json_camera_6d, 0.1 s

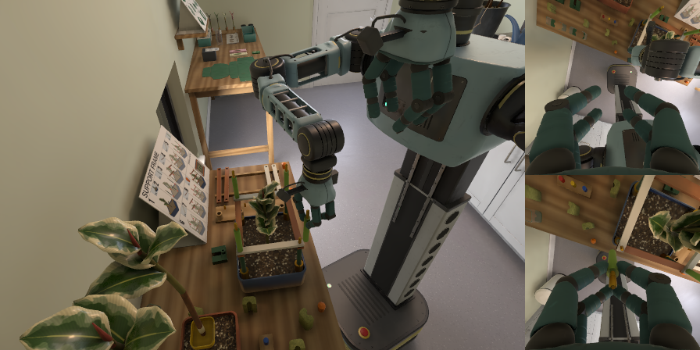R 120 101 672, 6 75 65, -44 -57 69, 8, tips 19 -12 130, 19 12 131, -19 6 128, -19 -5 128. L 196 -91 412, 6 76 65, -45 -56 69, 30, tips 19 23 131, 19 -23 131, -19 -23 131, -19 23 131. Base. Camera 834, -6 -76 -65
{"right": {"position": [0.120, 0.101, 0.672], "rotation": [-0.894, 0.329, -0.304, -0.444, -0.568, 0.693], "gripper": 0.008, "thumb": [0.019, -0.012, 0.130], "index": [0.019, 0.012, 0.131], "middle": [-0.019, 0.006, 0.128], "ring": [-0.019, -0.005, 0.128]}, "left": {"position": [0.196, -0.091, 0.412], "rotation": [-0.891, 0.334, -0.308, -0.451, -0.560, 0.695], "gripper": 0.030, "thumb": [0.019, 0.023, 0.131], "index": [0.019, -0.023, 0.131], "middle": [-0.019, -0.023, 0.131], "ring": [-0.019, 0.023, 0.131]}, "base": [0.000, 0.000, 0.000]}

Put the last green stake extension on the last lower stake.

{"right": {"position": [0.117, 0.099, 0.676], "rotation": [-0.894, 0.329, -0.304, -0.444, -0.569, 0.692], "gripper": 0.000, "thumb": [0.019, 0.004, 0.123], "index": [0.019, -0.012, 0.118], "middle": [-0.019, -0.011, 0.119], "ring": [-0.019, 0.012, 0.118]}, "left": {"position": [0.196, -0.091, 0.412], "rotation": [-0.891, 0.334, -0.309, -0.451, -0.559, 0.696], "gripper": 0.030, "thumb": [0.019, 0.023, 0.130], "index": [0.019, -0.023, 0.132], "middle": [-0.019, -0.023, 0.132], "ring": [-0.019, 0.023, 0.131]}, "base": [0.000, 0.000, 0.000]}
